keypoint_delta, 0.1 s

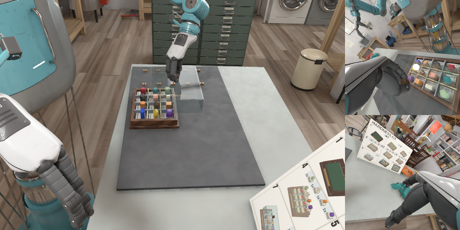R -151 290 208, 0 100 0, 86 0 -52, 96, tips 15 -12 123, 21 106 124, 4 106 125. L 21 430 763, 1 100 1, 44 -1 90, 14, tips 15 -33 124, 22 -61 125, 4 -61 125. Base. Camera 584, 2 62 79, 100 -2 0

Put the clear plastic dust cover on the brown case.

R500500500500500499500500499 L441514504491501484503500509t502484495i499511496m500506498 B500500500
